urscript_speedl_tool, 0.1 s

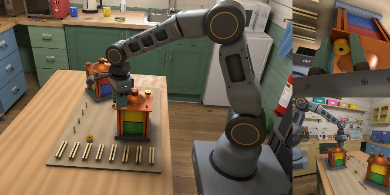R -74 471 743, 0 100 0, -42 0 91, 28. Base. Camera 649, 3 52 86, 100 -5 0

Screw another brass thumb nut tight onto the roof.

speedl(in_tool([0.000, 0.000, 0.000, 0.01, -0.01, -2.19]), a=5)
rq_move(178)
set_base([0.000, 0.000, 0.00])
